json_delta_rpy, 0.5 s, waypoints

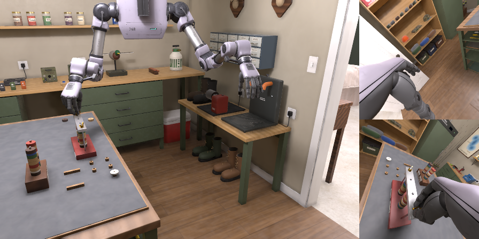R 467 -362 173, 0 1 -100, 95 -33 0, 7, tips 15 34 124, 21 52 125, 5 58 125, -11 40 64, -27 38 58. L 592 425 254, 0 0 -100, -100 0 0, 96, tips 15 12 123, 26 -105 124, 5 -106 125, -16 -106 122, -40 -102 103. Base. Camera 1714 -135 584, -91 20 -36, 21 98 0

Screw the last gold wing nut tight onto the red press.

{"right": {"position": {"x": 2.9, "y": -4.2, "z": -0.9}, "rotation": {"roll": -0.5, "pitch": 0.4, "yaw": -58.5}, "grip": 0.00, "thumb": {"thumb_x": 1.0, "thumb_y": 13.0, "thumb_z": -4.0}, "index": {"index_x": -0.2, "index_y": -5.1, "index_z": -2.4}, "middle": {"middle_x": 0.0, "middle_y": -7.0, "middle_z": -3.0}, "ring": {"ring_x": -0.1, "ring_y": 0.0, "ring_z": -5.8}, "little": {"little_x": 0.0, "little_y": 0.0, "little_z": -3.5}}, "left": {"position": {"x": 0.3, "y": -0.1, "z": 0.2}}}
